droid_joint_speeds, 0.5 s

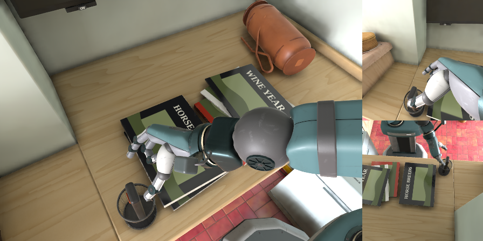R joints -37 -4 124 13 60, 443 333 209, -1 64 -77, 98 -13 -12, 53, tips 15 0 124, 16 93 125, 6 43 74. Torso joints 487. Camera 274 377 614, 45 -35 -82, -56 -83 4

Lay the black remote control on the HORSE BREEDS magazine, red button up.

[-0.04, 0.02, 0.05, -0.08, 0.05, 0.44, 0.000, 0.002, 0.000, 0.000, 0.000, 0.000, 0.000, 0.000, 0.000, 0.000]
